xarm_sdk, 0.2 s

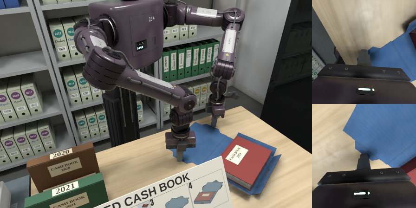R 433 -142 14, 0 -1 -100, 69 72 -1, 0. L 423 138 16, 0 0 -100, 73 -69 0, 0. Base. Camera 821 -668 693, -58 61 -54, 73 68 -3
right.set_servo_cartesian([433.4, -141.9, 14.4, -179.6, 0.2, 136.0])
right.set_gripper_position(0)
left.set_servo_cartesian([423.2, 138.3, 15.6, -179.9, -0.1, 46.5])
left.set_gripper_position(0)
base.move(0.0, 0.0, 0.0)

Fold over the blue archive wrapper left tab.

right.set_servo_cartesian([433.5, -139.6, 11.5, -179.9, 0.1, 136.1])
left.set_servo_cartesian([421.3, 148.9, 18.2, -179.8, -0.1, 48.5])
